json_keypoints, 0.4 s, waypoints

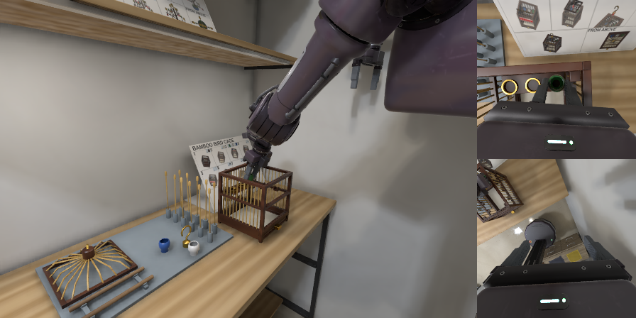R 439 -314 528, 0 0 -100, 0 -100 0, 110. L 641 34 162, 35 8 -93, 23 -97 0, 32. Base. Camera -111 544 487, 83 -50 -27, -51 -86 4
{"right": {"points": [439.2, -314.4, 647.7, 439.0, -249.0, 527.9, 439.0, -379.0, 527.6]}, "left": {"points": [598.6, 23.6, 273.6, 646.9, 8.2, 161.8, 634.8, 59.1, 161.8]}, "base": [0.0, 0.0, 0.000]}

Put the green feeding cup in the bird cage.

{"right": {"points": [438.8, -314.2, 647.9, 438.7, -249.0, 528.0, 438.6, -379.0, 527.8]}, "left": {"points": [599.5, 23.3, 269.3, 647.3, 10.3, 157.5, 636.3, 56.5, 157.5]}, "base": [0.0, 0.1, 0.000]}
